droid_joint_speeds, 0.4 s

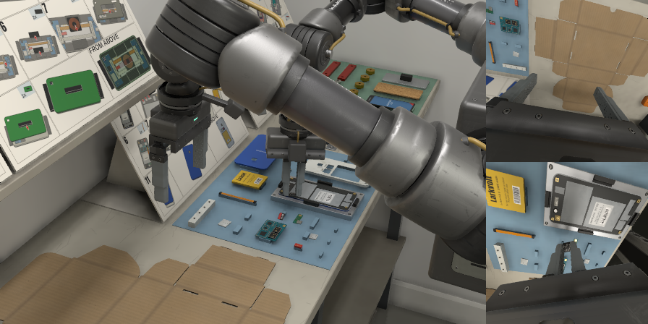R joints 100 26 -112 113 -66 4 59, 462 -160 54, -4 8 -100, -89 -45 0, 14. L joints 120 17 -114 96 -73 27 167, 537 146 215, 0 0 -100, 0 100 0, 110. Torso joints 702. Base. Camera 17 1048 823, 36 -79 -49, -90 -43 4

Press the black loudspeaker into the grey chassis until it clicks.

[0.17, -0.19, -0.31, 0.75, -0.16, -0.30, 1.64, 1.00, 0.00, -0.01, 0.00, 0.00, 0.00, 0.00, 0.00, 0.00, 0.003, 0.000, 0.000, 0.000]
